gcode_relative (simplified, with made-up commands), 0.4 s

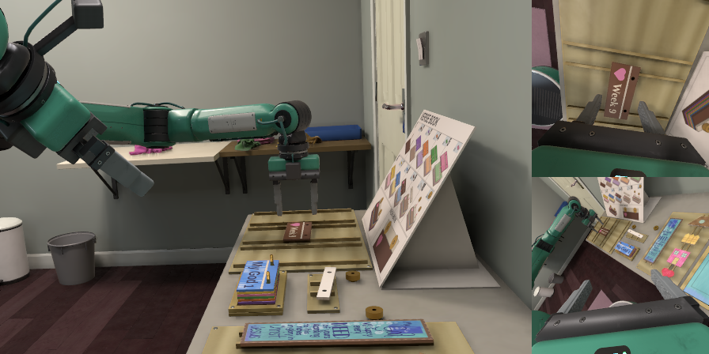R 557 -89 282, 14 78 -60, 78 -47 -42, 110. L 625 532 60, 1 0 -100, 99 15 1, 67. Camera 870 -590 354, -26 95 -18, 96 26 -6

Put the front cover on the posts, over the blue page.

T2 G91 G1 X0.6 Y1.3 Z-33.8 A0.0 B0.1 C-0.5 S67.0
